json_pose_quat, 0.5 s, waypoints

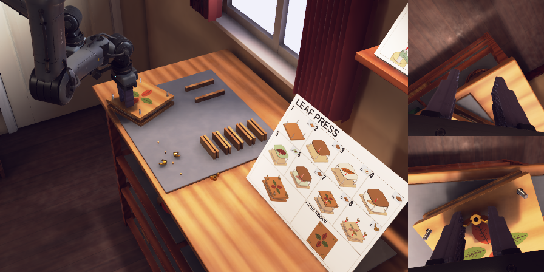R 230 -16 67, 0 0 -100, -18 98 0, 32. L 117 151 109, 0 0 -100, 65 76 0, 46. Base. Camera -77 -1310 1024, 32 69 -65, 91 -42 1
{"right": {"position": [0.230, -0.016, 0.067], "rotation": [0.001, -0.090, 0.996, -0.002], "gripper": 0.032}, "left": {"position": [0.117, 0.151, 0.109], "rotation": [0.000, -0.348, -0.937, 0.000], "gripper": 0.046}, "base": [0.000, 0.000, 0.000]}

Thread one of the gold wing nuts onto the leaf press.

{"right": {"position": [0.239, -0.009, 0.097], "rotation": [0.001, -0.090, 0.996, 0.000], "gripper": 0.001}, "left": {"position": [0.118, 0.152, 0.108]}}
